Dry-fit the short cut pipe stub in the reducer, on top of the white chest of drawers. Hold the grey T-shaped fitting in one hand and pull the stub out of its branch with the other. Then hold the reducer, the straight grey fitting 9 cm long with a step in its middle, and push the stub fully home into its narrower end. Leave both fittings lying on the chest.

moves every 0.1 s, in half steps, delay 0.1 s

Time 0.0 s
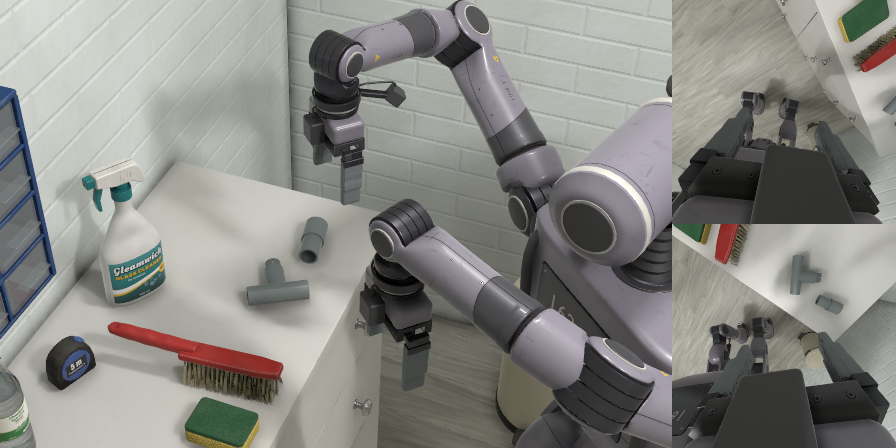C541 R500764580501600500461500592094e548730630 L518771496500600500460500592094e570728448

hold
R499502502500502500500
R496506502500508500500
R491512503500514500500
R486518507500520500500
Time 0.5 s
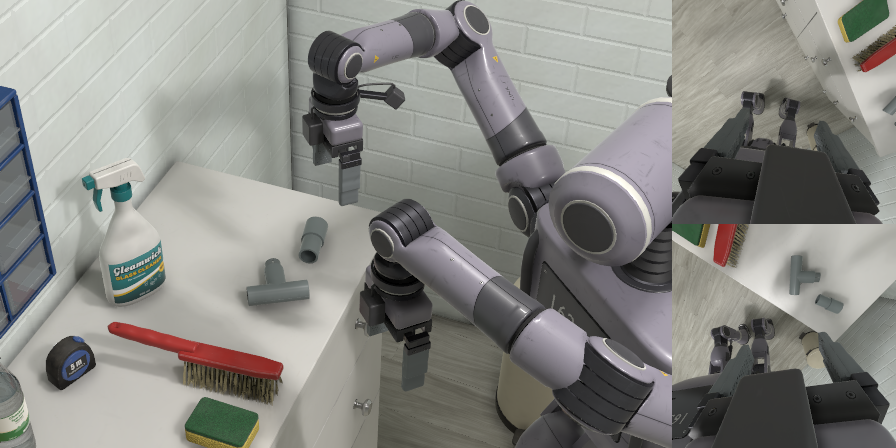C541 R499766581501600500466500594094e548730630 L518771496500600500460500592094e570728448

R482522509500528500500
R479526513500534500500
R478530512500536500500
R478530512499538502500
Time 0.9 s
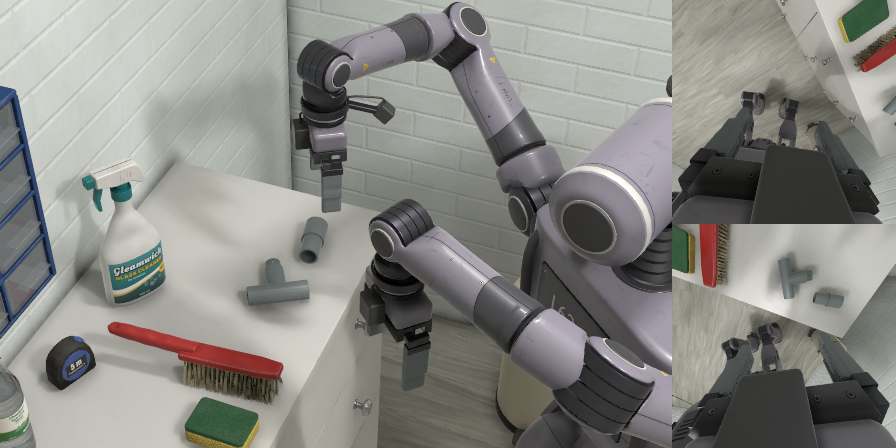C541 R495771583501600500490500599094e547731630 L518771496500600500460500592094e570728448

R478530512499538502500
R478530512500536500500
R477530513500536500500
R477528513500536500500
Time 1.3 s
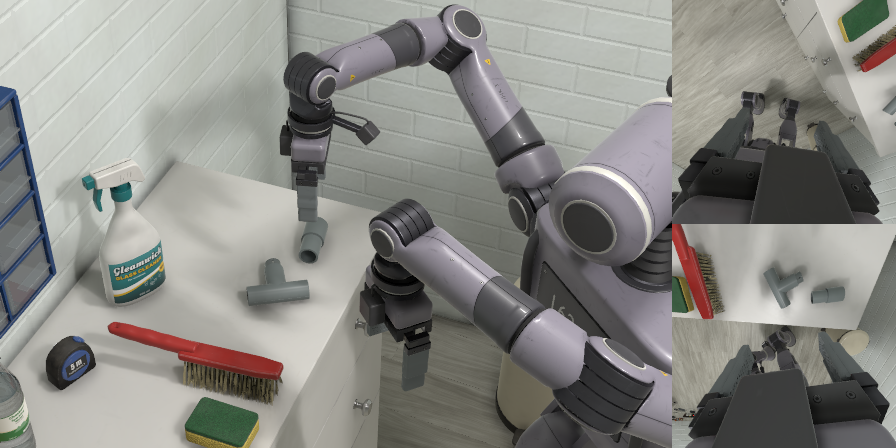C541 R490778586501600500518500598094e546732630 L518771496500600500460500592094e570728448

R478530512500536500500
R478530512502536501500
R478530512502536501500
R478528512499536502500
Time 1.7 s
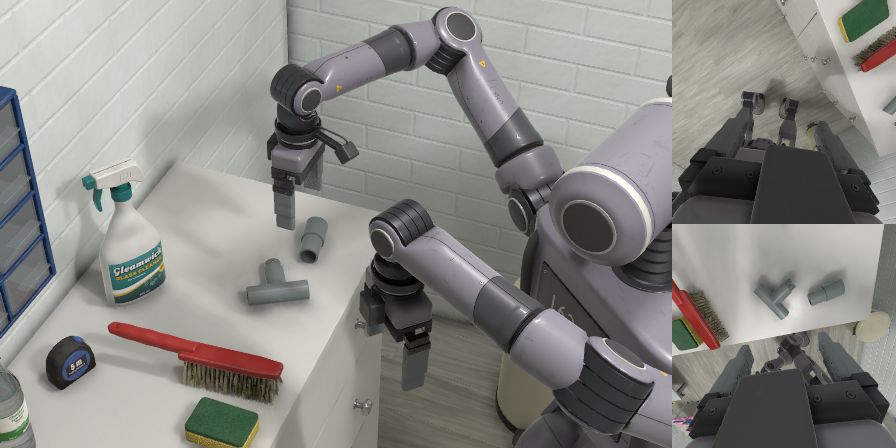C541 R485785589501600501545499589094e544733629 L518771496500600500460500592094e570728448

R478530512499538502500
R479532513500538500494
R481532511500536500500
R480532508500536500487
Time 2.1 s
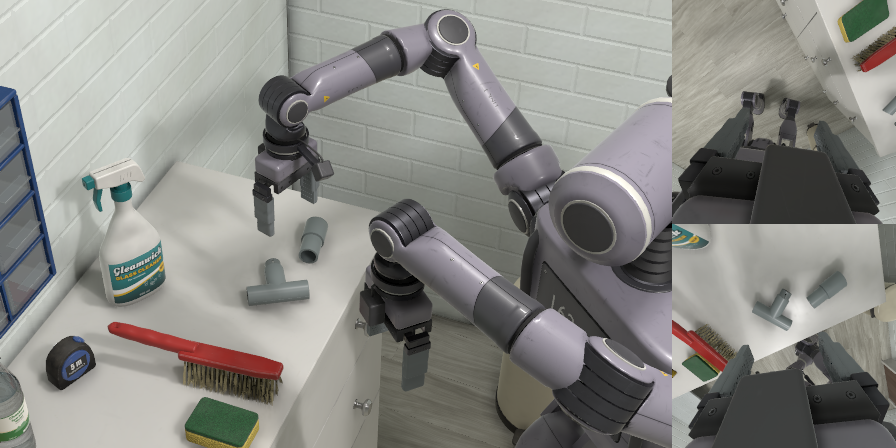C541 R480792591500600500569499573094e542733629 L518771496500600500460500592094e570728448

R482534509500536500500
R484534509499536502493
R486534507499536502500
R488536507500536500492
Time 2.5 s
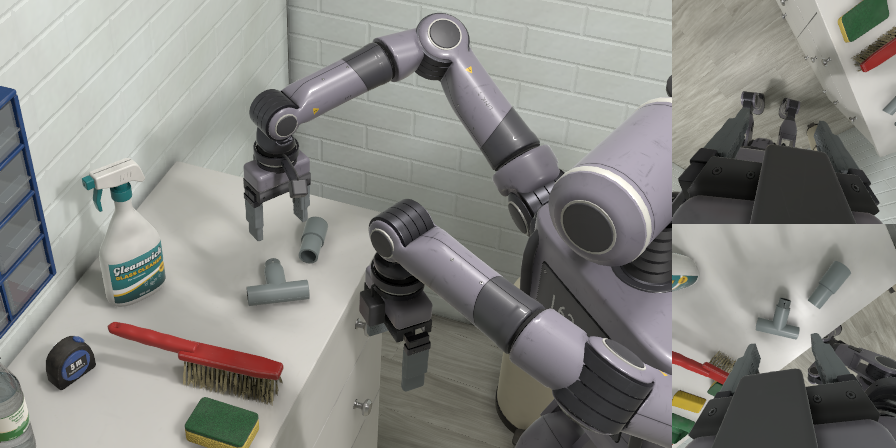C541 R477799593500600500586500551074e540734627 L519771497500600500460500592094e570728448

R489538505500536500500
R492538504499536502500
R496536502499534502500
R500536500500530500500
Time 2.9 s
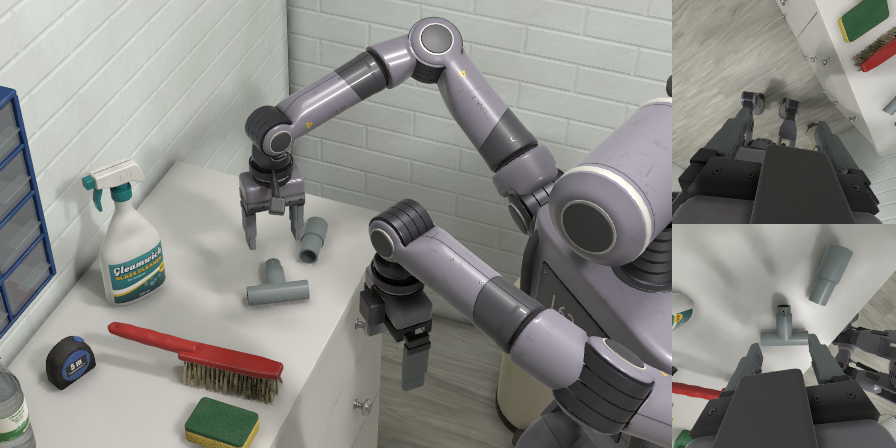C541 R475808594500600500597500525066e538735626 L518771496500600500460500592094e570728448

R500532500500520500500
R500528500500508500500
R500520500
hold
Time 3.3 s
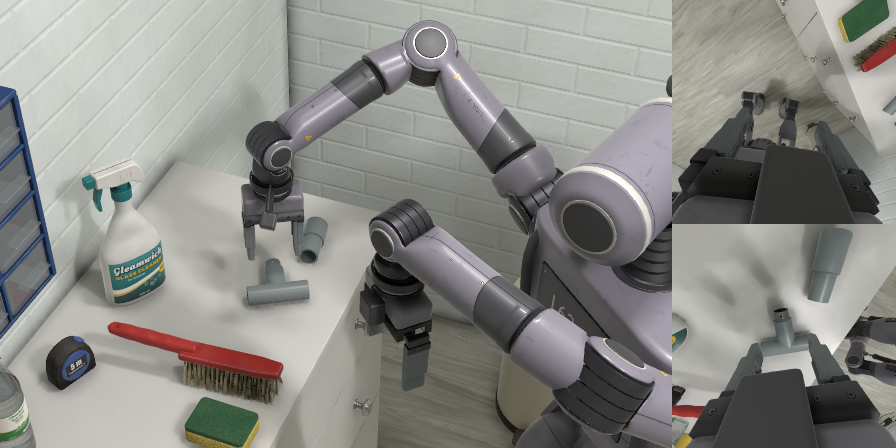C541 R475814594500600500599500516066e536737626 L518771496500600500460500592094e570728448

hold
R500502500500500500493
R500514500
R502530501
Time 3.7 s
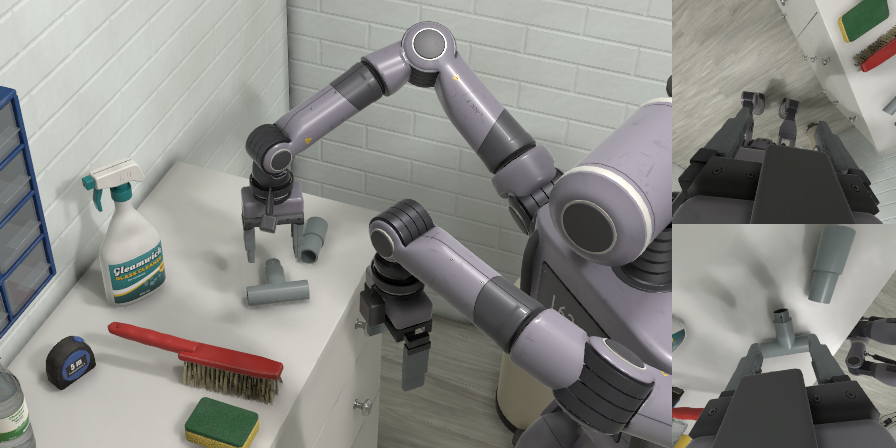C541 R475815594500600500599500516066e536737626 L518771496500600500460500592094e570728448

R502550501
R502560501
R500554500
R500540500
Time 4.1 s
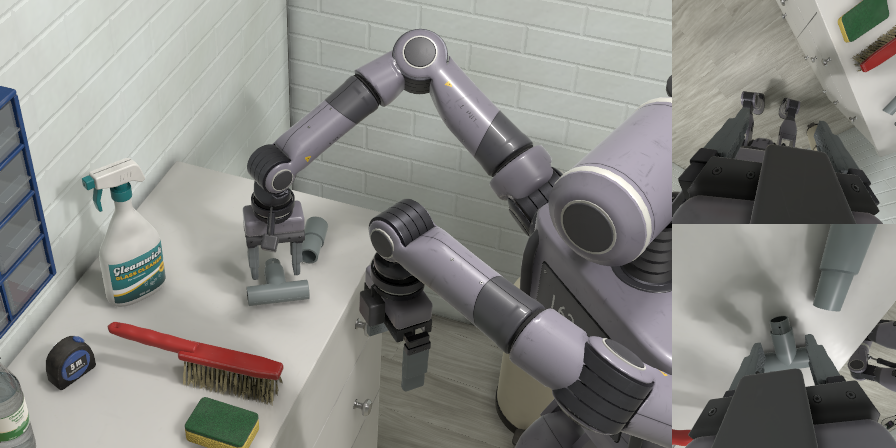C541 R475827594500600500599500516059e533741626 L518771497500600500460500592094e570728448

R500526500
R500518500
hold
hold
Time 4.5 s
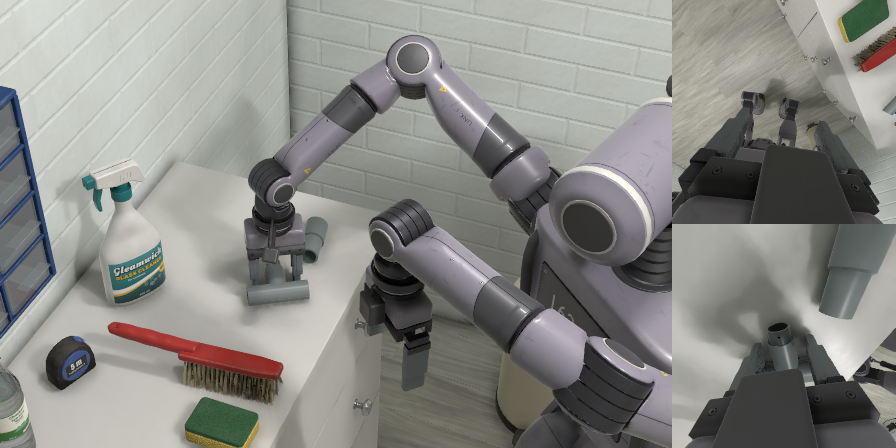C541 R476831594500600500599500516059e531742625 L518771496500600500460500592094e570728448

R498500499500500500460
R500500500500500500460
R500500500500500500460
R500500500500500500460
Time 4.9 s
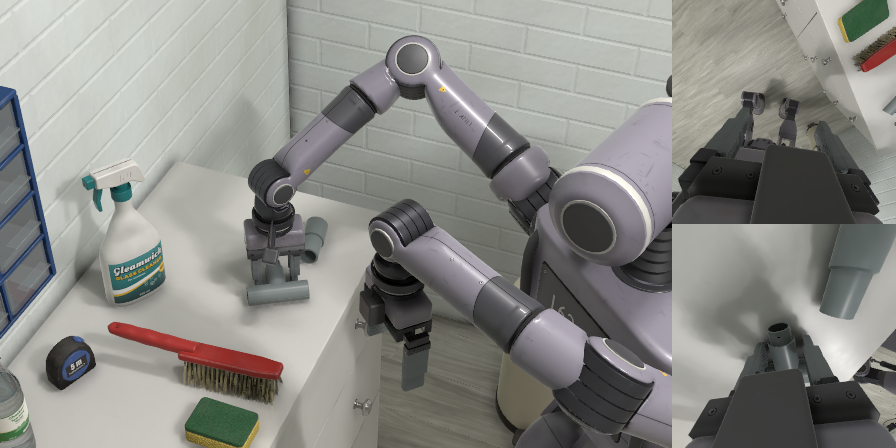C541 R475831594500600500599500516031e531742625 L518771496500600500460500592094e570728448

R500500500500500500490
R500500500500500500490
R500500500500500500490
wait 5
R500490500 L501500503502498501500
R500478500 L502500504501498503500
R500460500497502501500 L502500504502498504500
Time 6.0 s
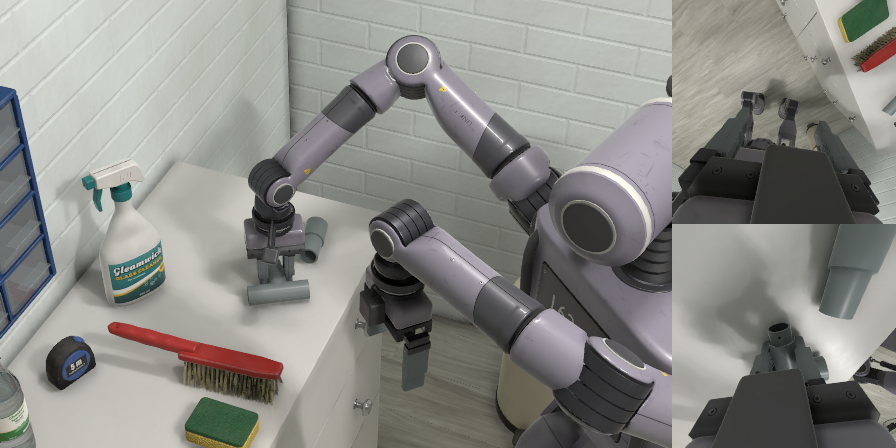C541 R475830594500600500599500516031e532741625 L519771497500600501459499591094e570728448

R501446498497508501500 L501500506504496505500
R504450493495520497500 L502500508504494505500
R505460489492530494500 L504500512504494508500
R506470484489534495500 L504502515506494509500
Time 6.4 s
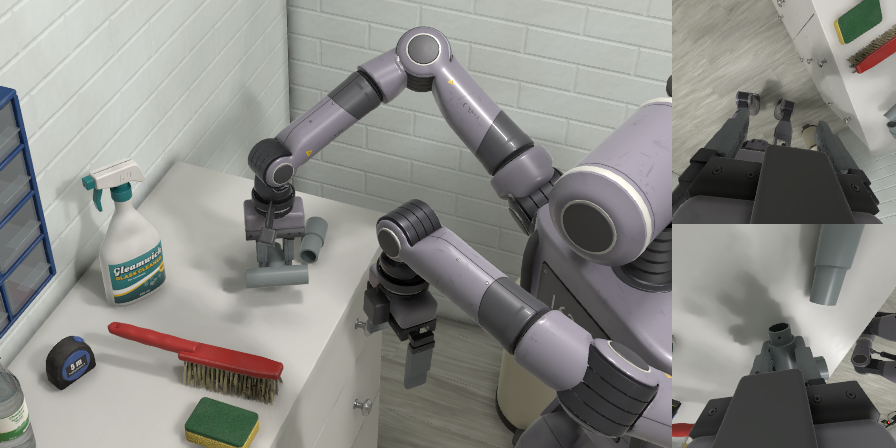C541 R476819593501600497600499505031e535738627 L519771498496600503456495590094e572727446

R508472481489536495500 L504502515506492509500
R510476478488536492500 L504502515507490512500
R511478476490534491500 L505502518508490513500
R511480473490534491500 L507500519509490511500
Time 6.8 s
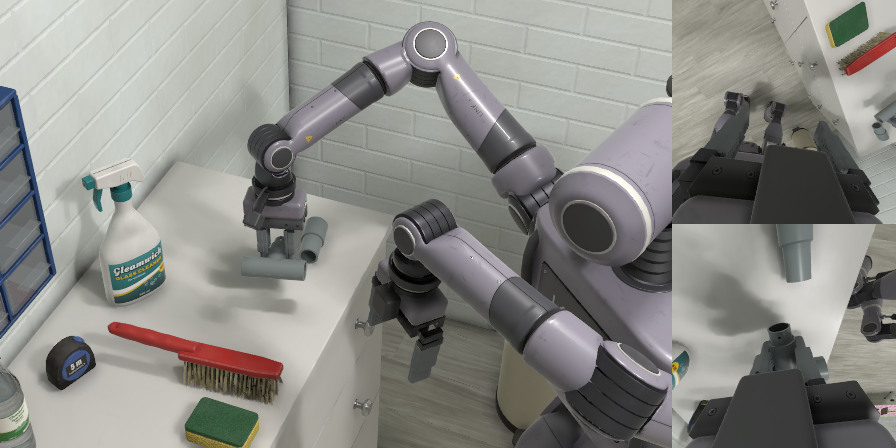C541 R478814589504599488597493478031e537737627 L520771502487599507451487586094e574725444

R513482470491534492500 L505500518509490511500
R513486470491534492500 L505502521509490511500
R513488470490534491500 L507502519509490511500
R513488470489534488500 L505500518511490512500
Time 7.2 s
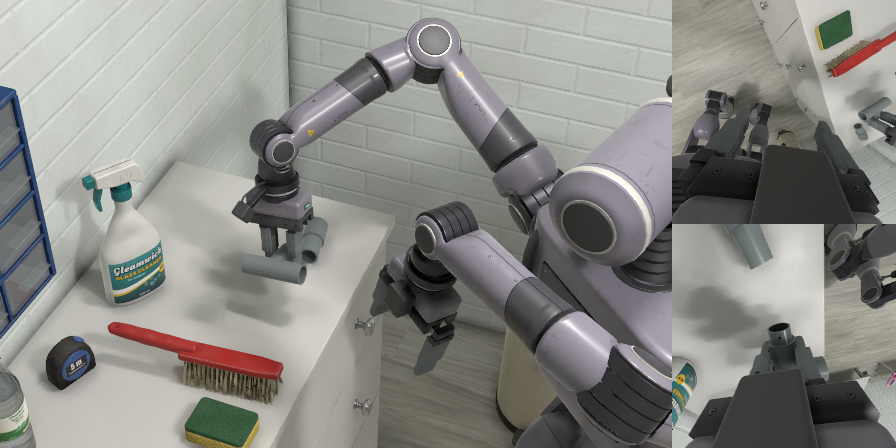C541 R480810583506598480588485454031e538735626 L521772506478597513446477581094e576724441

R514488468492534487500 L505500518511490512500
R514490468492534487500 L507500519509490511500
R514492468492534487500 L505500521509490511500
R516492470490534486500 L505502521511490512500
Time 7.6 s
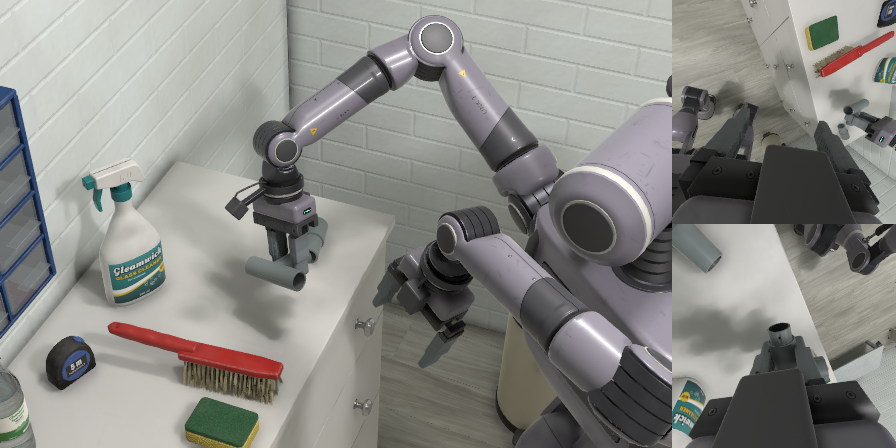C541 R483808576509595471571473435031e538733625 L522772510468593518442466574094e578722440

R514492468491532484500 L505502518512492511500
R514490468491532484500 L505500518512492511500e514486500
R514490468494532484500 L504500519512490511490
R516490470492532483500e501486488 L505502521512490511500
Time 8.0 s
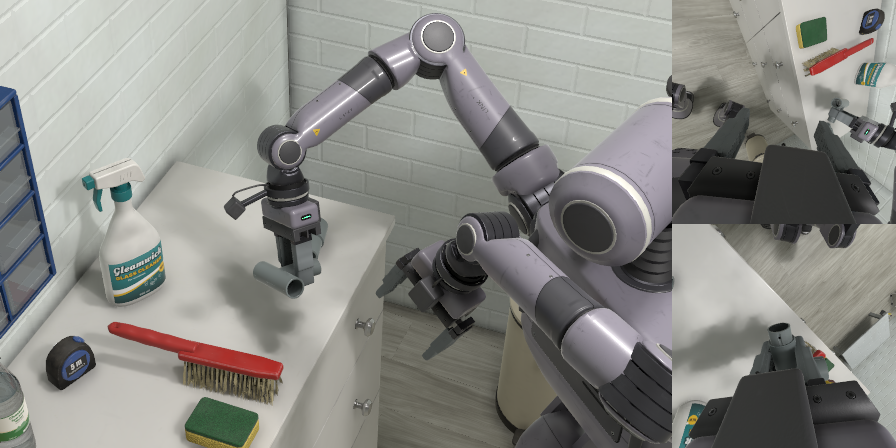C541 R487806569512592463548462421031e539731624 L523772515458588523441454567094e582719440

R514492468492532483500 L504502519512492511500
R514492468493532481500 L504502519512492511500
R513490470493530481500 L505502518512492511500
R513490470493530481500 L504502519513492509492
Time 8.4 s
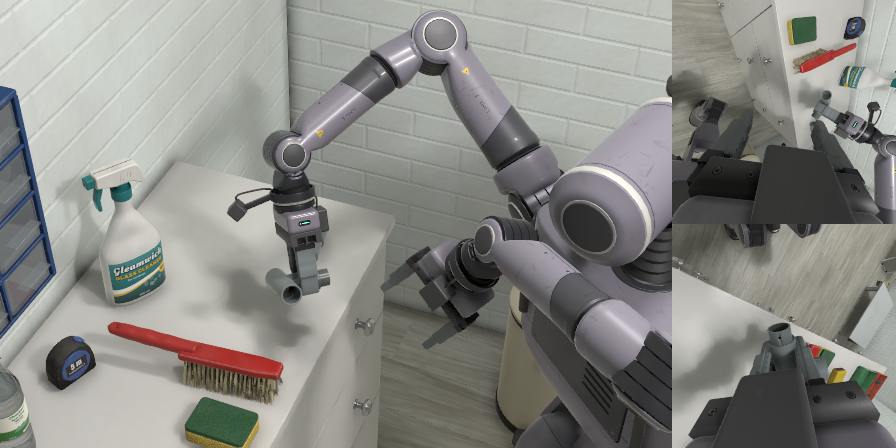C541 R490804562515588455522453414031e539729622 L524772519449582528441444558084e584716441

R514492468493530481500 L501502520513492509500
R514492468495530479500 L501504520513492509500
R513490470493530478500 L501504520513492509491
R514488468494528477500 L499506519513492509500
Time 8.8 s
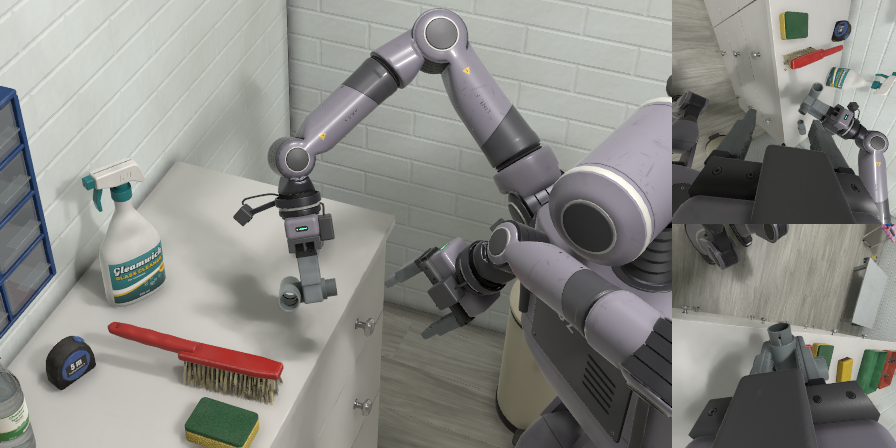C541 R493802555516584448494448415031e539727620 L524773523442575532442434548067e586714444

R516488470494528477500 L498506518512492511500
R516490470494528477500 L496506517513492509500
R516490472494528477500 L494506516513494509493e510488524
R516488472495526475500 L490508515512494508500
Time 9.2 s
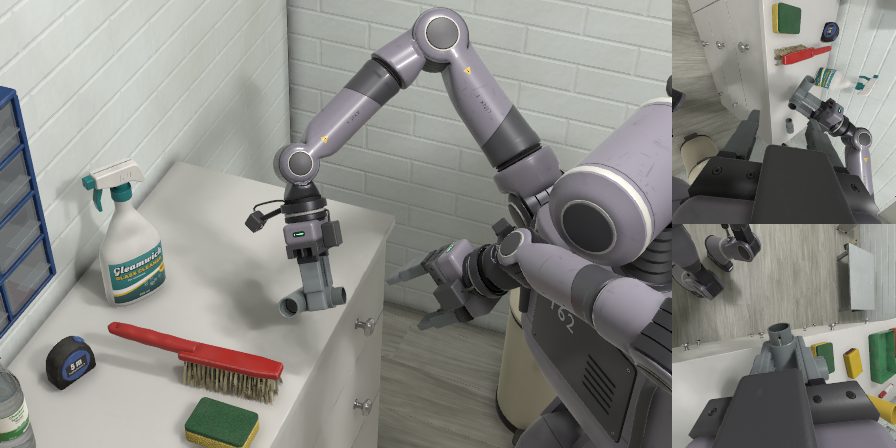C541 R496800548519578440466448421031e539726619 L524774527434567536445426537060e589711449

R516486472495526475500 L488510514510494507500
R516486472496526473500 L485510512508496506500
R521484473497524476500e504502505 L484510509507498504500
R527478470498518482500e510500509 L488510507505498503500e491506510
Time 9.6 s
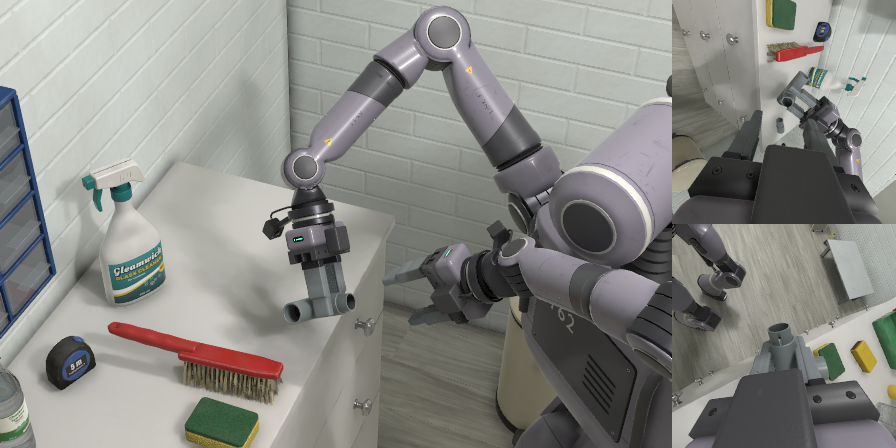C541 R500797542521572434441456432031e540724618 L521776530430560538447420530060e587711452

R533474472497512486500 L491508506
R531474480 L491506506
R521482487499502497500e513494506 L492508504
R512490493e506500506
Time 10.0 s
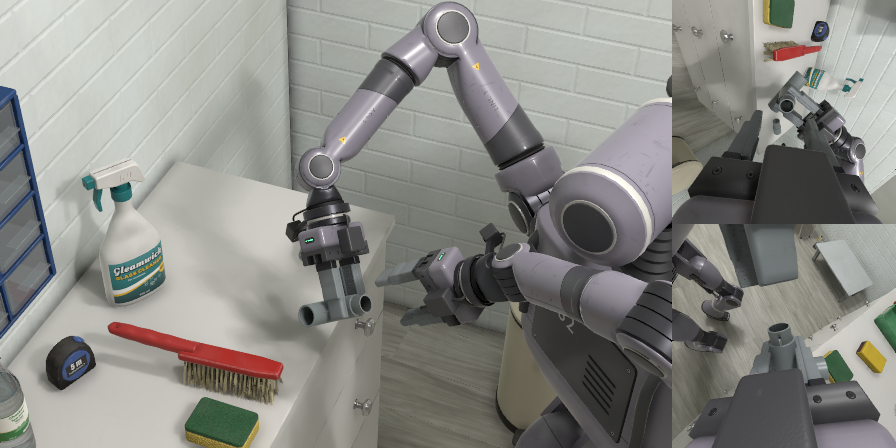C541 R506791536522570432433460438031e543723619 L519778532429559538448419528060e585712454

L497502501
hold
hold
L493502500
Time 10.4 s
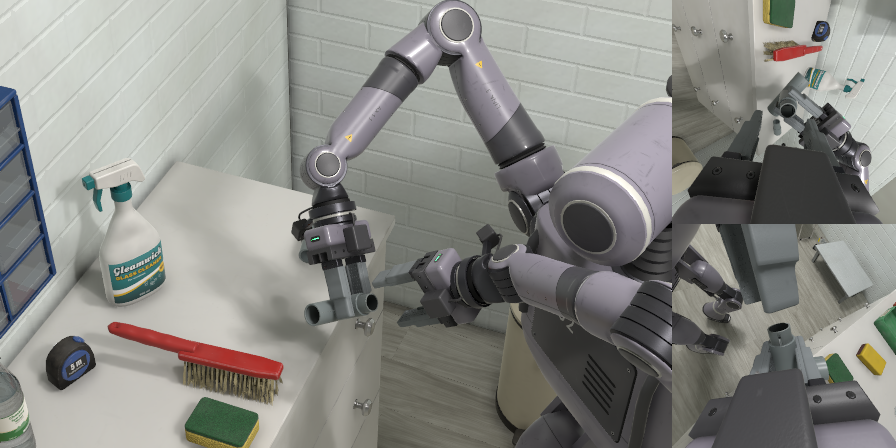C541 R507791536522570432432460438031e543723619 L518779532429559538448419528060e585713454

L484504502500500500482
L477510506
L472514510502500501500
L476514510
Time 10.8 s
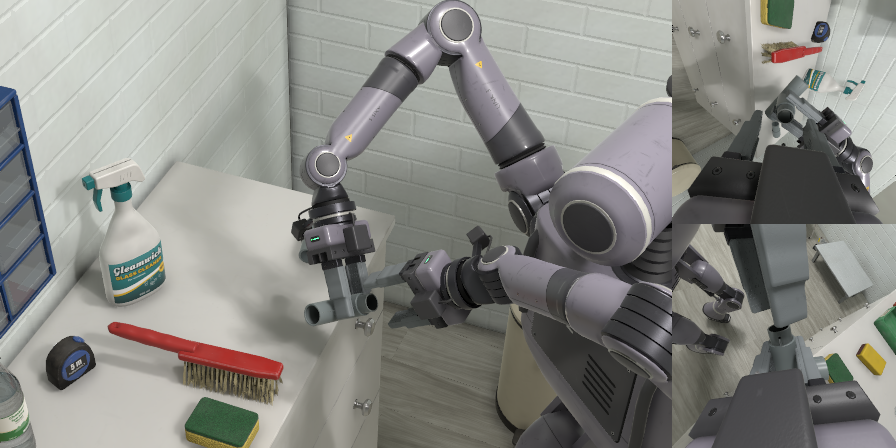C541 R507791536522570432432460438031e543723619 L513781533429559538448419528060e581715455

L483512508
L488510507
L492506504
L496502502
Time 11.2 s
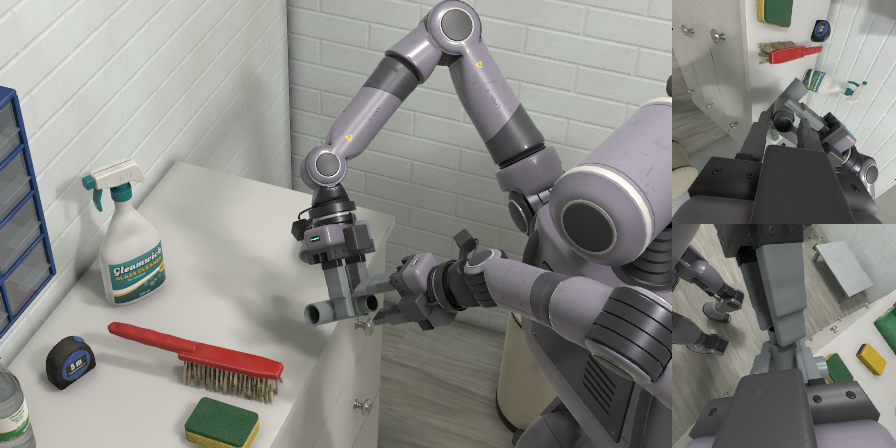C541 R507791536522570432433460438031e543723619 L510783534429559538448419528042e579717457

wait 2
L500500500500500500460
L500500500500500500460
L500500500500500500460
hold
L500500500500500500473
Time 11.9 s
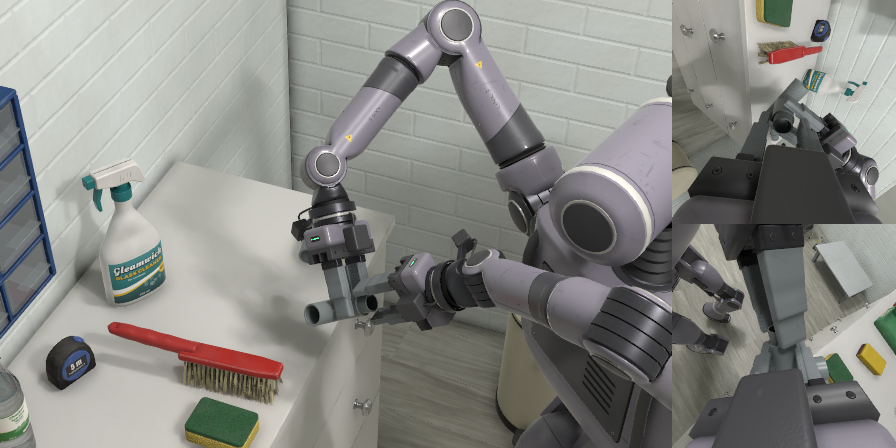C541 R507791536522570432433460438031e543723619 L510783534429559538448419528026e578717457

hold
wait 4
L504496498
L508492496
L514488493
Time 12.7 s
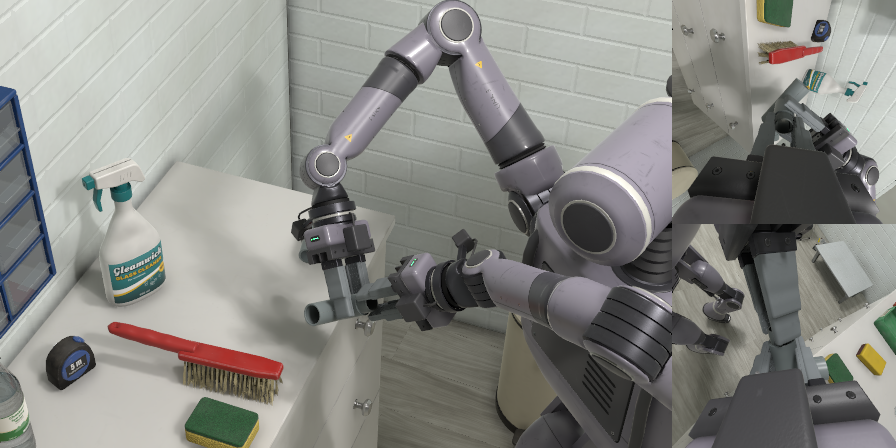C541 R508790536522569432432460438031e543723619 L510783534429559538448419528026e579717457

L519482489
L526476486e527478485
L528474483
L523480487
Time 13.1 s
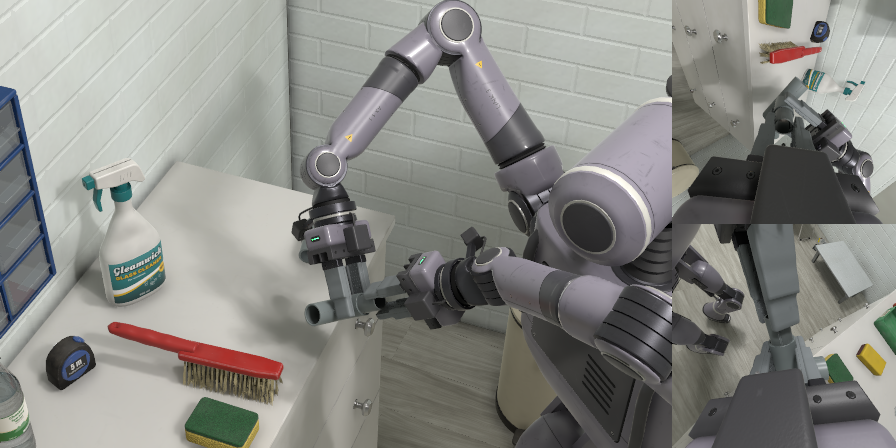C541 R507791536522570432432460438031e543723619 L515779532429558538449419528026e584713454

L519484489
L516488491
L512492493
L505496496
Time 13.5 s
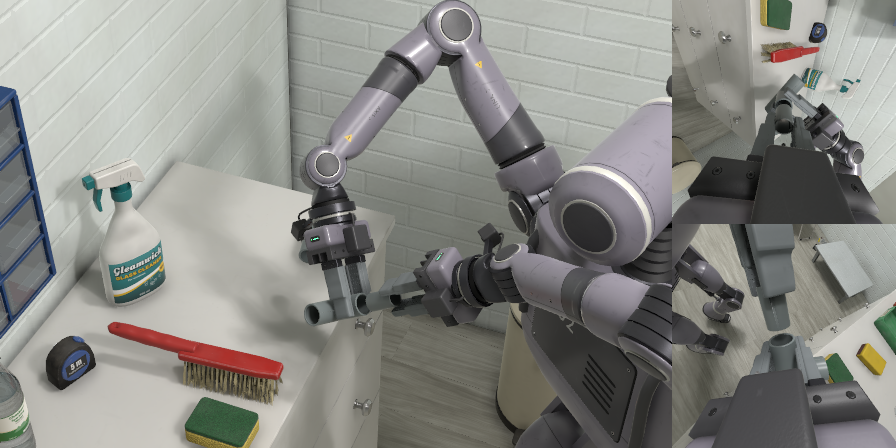C541 R507791536522570432433460438031e543723619 L519776530429558538448419528026e587711451

hold
hold
R492506504 L500500500
R482514509
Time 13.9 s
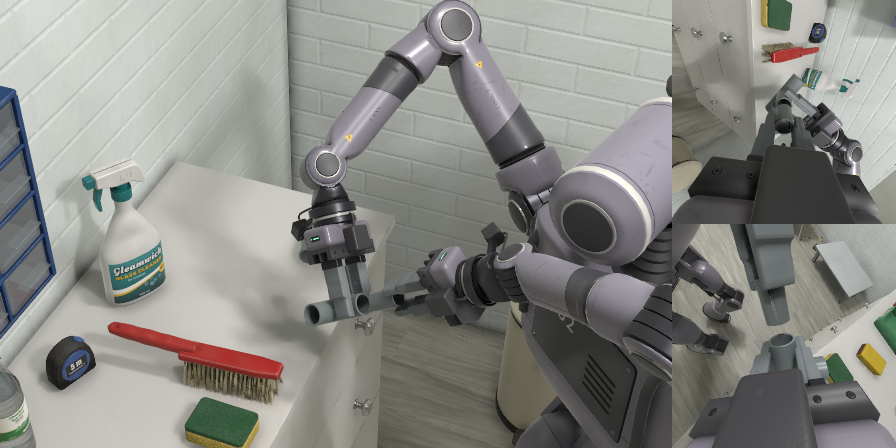C541 R507791536522570432433460438031e542723619 L519775529429559538448419528026e587711451

R471524519501496506500
R465528527502490511500
R470524530502484518500
R478516529503478524500
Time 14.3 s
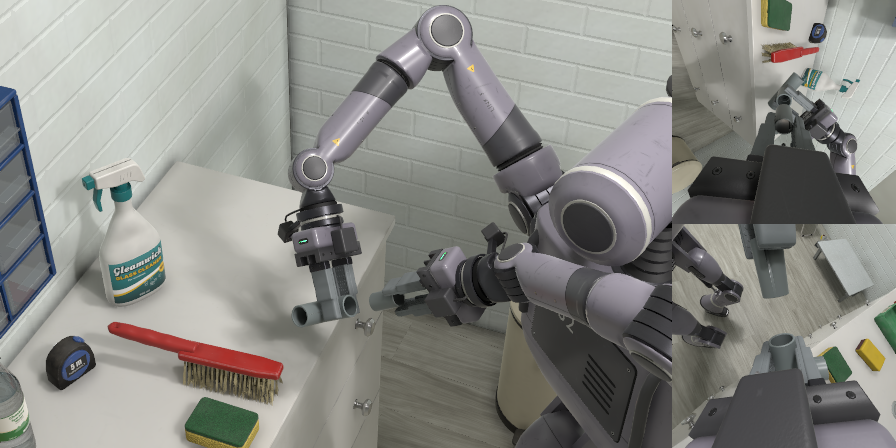C541 R501796541522571433438457434031e539727620 L519776529429559538448419528026e587711451

R482512527504474527500
R483512525505474528500
R485512526505474525500
R485510529506474523500
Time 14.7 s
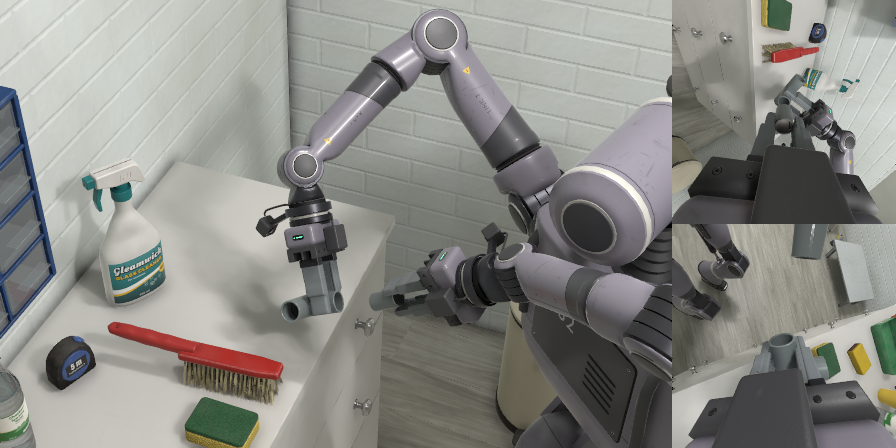C541 R497799547519577440462449423031e539729622 L519776529429559538448419528026e587711451

R485510529506472523500
R485510529505472525500
R485510529506472523500
R487508530507470522500
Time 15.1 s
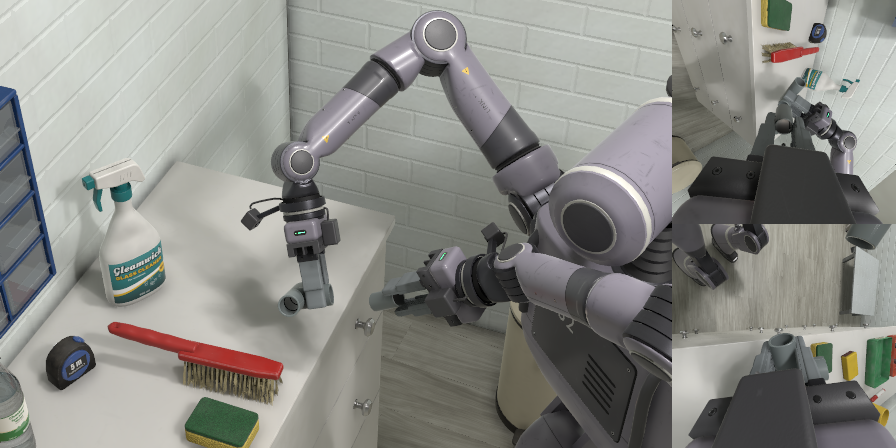C541 R494802553516583446489448416031e539730623 L519776529429559538448419528026e587711451

R487508530505470521500
R487508530505470521500
R486508532505470521500
R487508530507470519500
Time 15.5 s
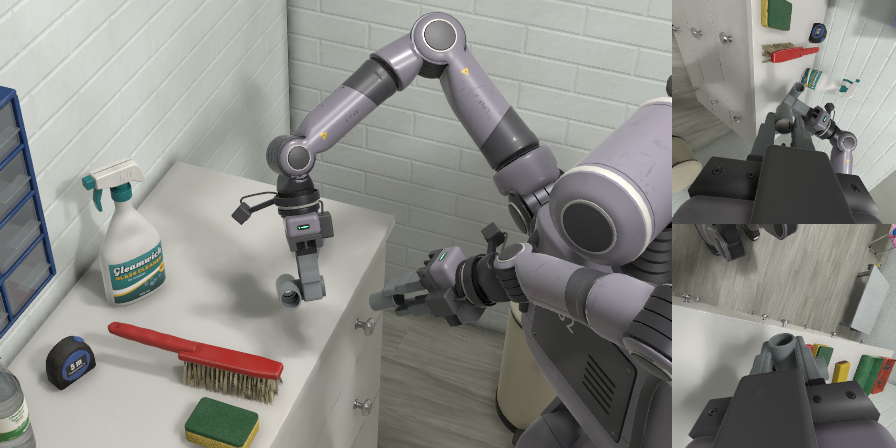C541 R491803560514587454517452414031e539732625 L519776529429559538448419528026e587711451

R487510530507470519500
R487508530508470517500
R486508532508468517500
R485508529508468517500
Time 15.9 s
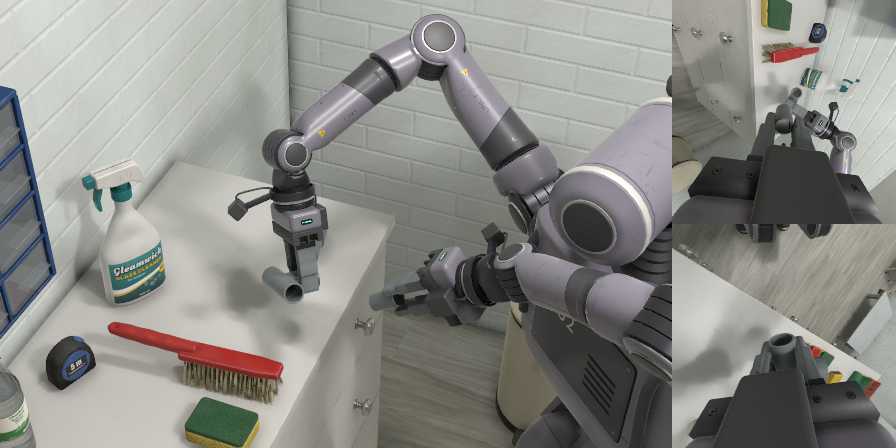C541 R488805567512591461543460419031e539734626 L519776529429559538448419528026e587711451

R487508530508468517500
R487508530509468516500
R487508530507468514500
R485508529508468513500
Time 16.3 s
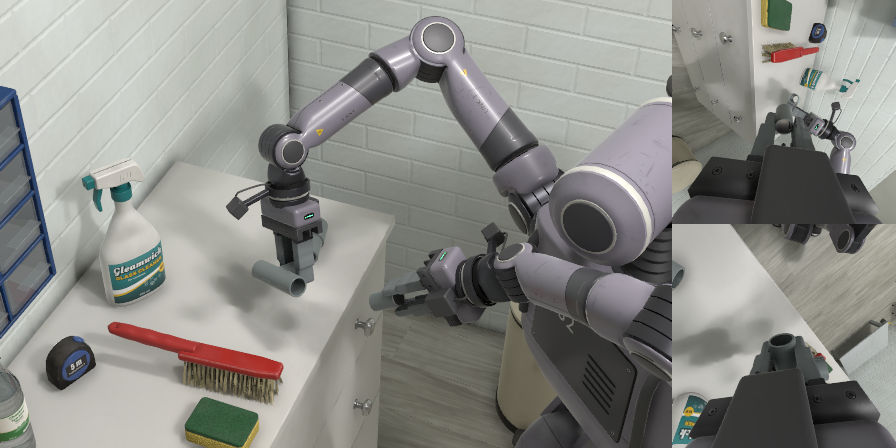C541 R485807573509595470567472431031e539736628 L519776529429559538448419528026e587711451

R487508530508466513500
R487508530510466514500
R486510532510466514500
R487510530509466511500
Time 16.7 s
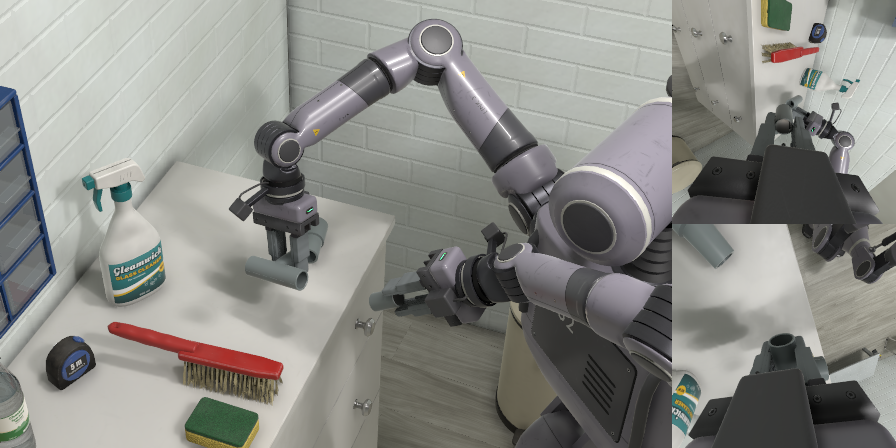C541 R482809580506597478585483450031e538738629 L519776529429559538448419528026e587711451

R488512528509468508500
R487514530510466509500
R487516527510466509500
R488518525510466509500
